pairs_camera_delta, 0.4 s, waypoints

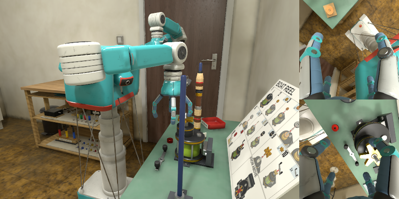R 79 55 623, 1 96 26, -5 26 -96, 100, tips 0 -57 123, 59 0 123, 0 57 123, -57 0 123. L 41 -199 948, 2 96 27, -33 26 -91, 126, tips 0 73 123, 73 0 123, 0 -73 123, -73 0 123. Base. Camera 372, -2 -96 -27

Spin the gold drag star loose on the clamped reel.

R: position x=-37 y=+6 z=-23 rotation rx=+0.1 ry=-0.1 rz=+0.0 grip=+1 thumb thumb_x=+0 thumb_y=+0 thumb_z=+0 index index_x=-3 index_y=+0 index_z=+0 middle middle_x=+0 middle_y=+0 middle_z=+0 ring ring_x=+0 ring_y=+0 ring_z=+0 | L: position x=+0 y=+0 z=+0 | base forward=+0 left=+0 turn_left=+0.0
